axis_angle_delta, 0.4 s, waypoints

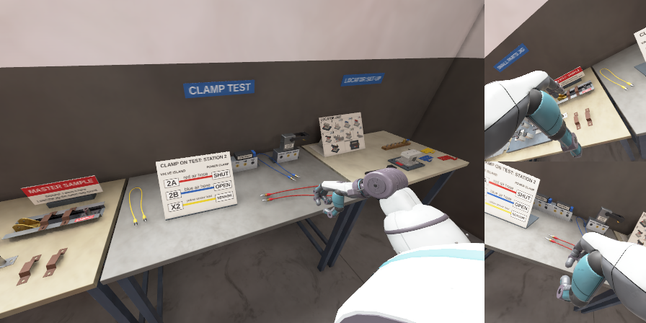R 386 -570 162, 7 22 -97, 96 -27 0, 11, tips 25 36 133, 26 80 135, 8 54 93. L 644 397 342, 15 -1 -99, -99 0 -15, 119, tips 21 14 152, 30 -130 154, 6 -130 154. Base. Head -30 32. Camera 111 -42 703, 73 -43 -53, -50 -86 0

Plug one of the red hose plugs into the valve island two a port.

right position: 0.4 -0.2 -0.2; rotation: 0.52 0.85 0.12 0.3; gripper: 1.1; thumb: 0.0 0.0 0.0; index: 0.0 0.0 0.0; middle: 0.0 0.0 0.0
left position: 0.5 -0.2 -0.2; rotation: 0.80 0.58 0.12 0.3; thumb: 0.0 0.0 0.0
base: 8.5 -1.9 -9.3
